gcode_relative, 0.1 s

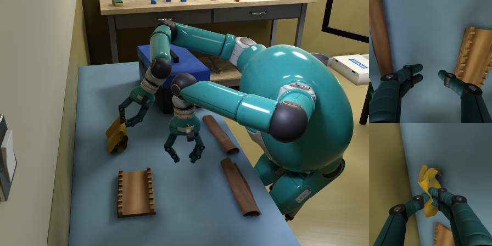R 603 -21 98, 57 -2 -82, -82 2 -57, 0, tips 0 -10 146, 12 4 146, -12 4 147. L 449 261 115, 0 0 -100, 100 -3 0, 30, tips 0 24 145, 12 -23 147, -12 -23 147. Base. Camera 643 1180 788, -18 -84 -51, -98 21 0

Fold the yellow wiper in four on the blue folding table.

T1 G91 G1 X-4.9 Y0.7 Z-3.0 A0.0 B-1.4 C0.0 S0.0
